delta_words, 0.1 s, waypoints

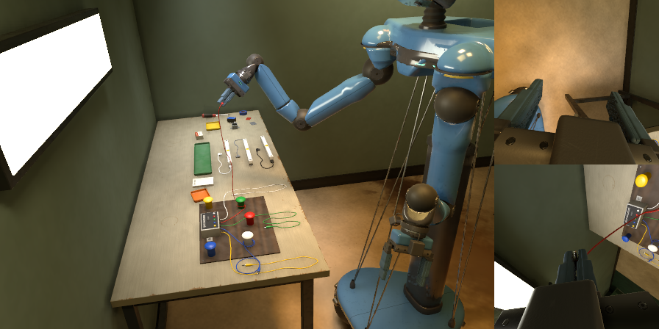R -140 483 1509, -66 57 -49, 62 78 8, 7. L 360 767 764, -25 91 -33, -97 -24 6, 94. Base. Camera 1706, -3 46 89, 100 7 0

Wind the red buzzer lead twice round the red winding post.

R right 72 up 23 near 3 tipnear 1 ccw 1 tipleft 2 close 7 L up 1 near 1 tipaway 0 B500501500
